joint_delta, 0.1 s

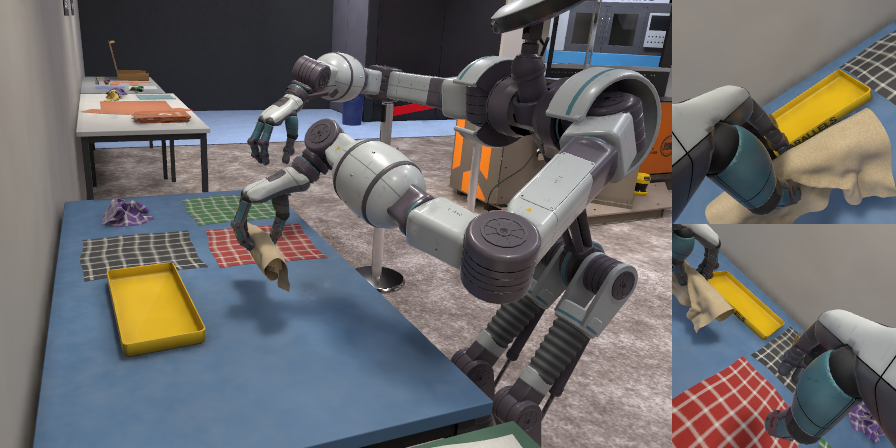R joints 108 84 -75 125 77 -57 26, 626 -352 1094, 9 4 -100, 94 34 10, 49, tips 21 23 154, 30 93 155, 6 93 155. L joints 92 29 -69 110 30 -91 70, 758 -17 996, 14 -1 -99, -99 -1 -14, 29, tips 22 -30 154, 30 -79 155, 6 -81 155. Torso joints 454. Base. Camera 1045 1103 1433, -36 -87 -33, -93 37 4

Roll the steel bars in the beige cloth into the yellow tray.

R500501500501500500500501t500500500i500500500m500500500 L504490498469477526497485t503462487i499522492m501513495 B500500500
